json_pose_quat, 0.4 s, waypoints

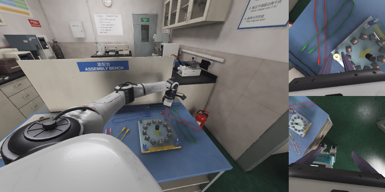R 335 -164 525, 0 0 -100, 0 -100 0, 128. L 578 406 65, 0 0 -100, -89 -45 0, 37. Base. Head 54 32. Camera 123 72 575, 50 68 -53, 81 -59 0
{"right": {"position": [0.335, -0.164, 0.525], "rotation": [0.000, -1.000, 0.000, 0.000], "gripper": 0.128}, "left": {"position": [0.578, 0.406, 0.065], "rotation": [0.003, -0.851, 0.525, 0.000], "gripper": 0.037}, "base": [0.000, 0.000, 0.000], "head": [0.938, 0.558]}

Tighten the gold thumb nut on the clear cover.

{"right": {"position": [0.336, -0.163, 0.525]}, "left": {"rotation": [0.002, -0.994, 0.109, -0.001]}, "head": [0.929, 0.559]}
